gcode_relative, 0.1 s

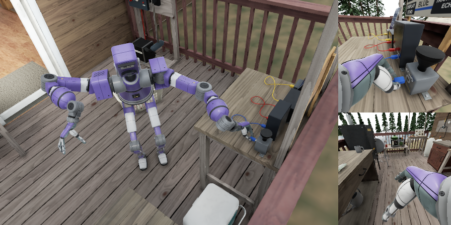R 481 -381 155, 54 20 -82, 34 -94 0, 96, tips 15 -12 123, 21 106 124, 4 106 125, -13 107 122. L 615 602 51, 42 38 -82, 67 -74 0, 5, tips 16 -32 124, 16 -59 125, 7 -45 62, -10 -43 56. Base. Camera 1440 62 1256, -69 8 -72, 21 97 -10

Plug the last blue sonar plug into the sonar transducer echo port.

T2 G91 G1 X1.6 Y0.3 Z0.6 A0.0 B0.0 C0.0 S0.0
